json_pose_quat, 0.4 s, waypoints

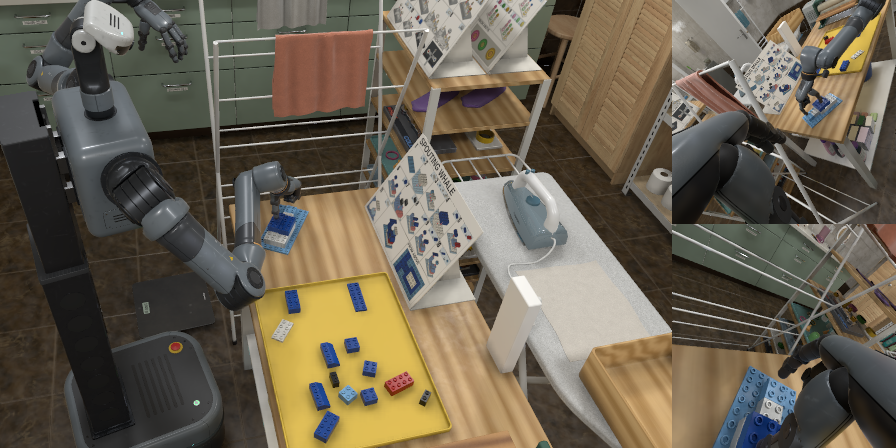R 499 22 870, 2 1 -100, 77 63 2, 45, tips 16 4 124, 27 88 125, 6 43 74, -13 40 66. L 280 411 1204, 0 0 -100, -66 75 0, 96, tips 17 13 122, 29 -106 123, 6 -107 125, -18 -107 121. Base. Camera -73 -1281 2129, 37 63 -68, 89 -44 7
{"right": {"position": [0.499, 0.022, 0.870], "rotation": [0.005, 0.429, 0.903, 0.010], "gripper": 0.045, "thumb": [0.016, 0.004, 0.124], "index": [0.027, 0.088, 0.125], "middle": [0.006, 0.043, 0.074], "ring": [-0.013, 0.040, 0.066]}, "left": {"position": [0.280, 0.411, 1.204], "rotation": [0.002, -0.353, 0.935, -0.001], "gripper": 0.096, "thumb": [0.017, 0.013, 0.122], "index": [0.029, -0.106, 0.123], "middle": [0.006, -0.107, 0.125], "ring": [-0.018, -0.107, 0.121]}, "base": [0.000, 0.000, 0.000]}

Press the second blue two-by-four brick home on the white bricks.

{"right": {"position": [0.497, 0.021, 0.849], "rotation": [0.006, 0.429, 0.903, 0.014], "thumb": [0.017, 0.005, 0.124], "middle": [0.006, 0.043, 0.075]}, "left": {"position": [0.280, 0.410, 1.204]}}
